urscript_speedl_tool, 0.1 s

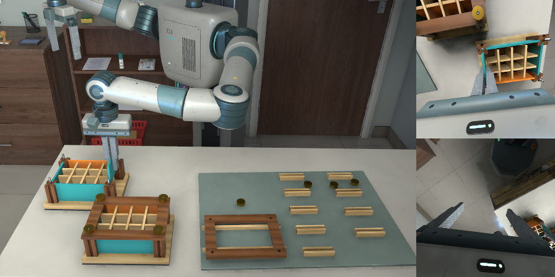R -510 491 1390, 0 100 0, 77 0 -63, 128. L -277 694 967, -1 100 1, -100 -1 2, 5. Base. Camera 801, 1 52 85, 100 -1 0

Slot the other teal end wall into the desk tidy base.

speedl(in_tool([0.000, 0.000, 0.000, 0.00, 0.00, 0.00]), a=5) # right
rq_move(0) # right
speedl(in_tool([0.001, -0.001, 0.105, 0.00, 0.00, 0.00]), a=5) # left
rq_move(255) # left
set_base([0.000, 0.000, 0.00])
